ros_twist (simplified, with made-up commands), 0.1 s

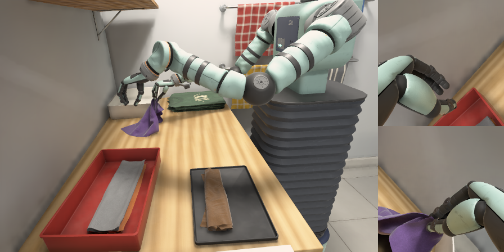R 635 -136 929, 49 10 -86, 85 17 50, 0, tips 13 30 106, 19 42 106, 3 43 107. L 676 196 1025, 23 -1 -97, -97 8 -23, 18, tips 12 -24 104, 18 -54 105, 3 -55 105. Base. Camera 493 907 1258, -1 -90 -43, -100 3 -5

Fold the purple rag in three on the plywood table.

right_twist: {linear: {x: -0.035, y: 0.015, z: 0.029}, angular: {x: -0.05, y: 0.08, z: 0.00}}
right_gripper: {position: 0.000}
right_thumb: {thumb_x: 0.000, thumb_y: 0.000, thumb_z: 0.000}
right_index: {index_x: 0.000, index_y: 0.000, index_z: 0.000}
right_middle: {middle_x: 0.000, middle_y: 0.000, middle_z: 0.000}
left_twist: {linear: {x: -0.037, y: 0.001, z: -0.006}, angular: {x: -0.02, y: 0.04, z: -0.13}}
left_gripper: {position: 0.027}
left_thumb: {thumb_x: 0.000, thumb_y: 0.024, thumb_z: 0.000}
left_index: {index_x: 0.000, index_y: -0.025, index_z: 0.000}
left_middle: {middle_x: 0.000, middle_y: -0.024, middle_z: 0.000}
cmd_vel: {linear: {x: 0.000, y: 0.000}, angular: {z: 0.00}}
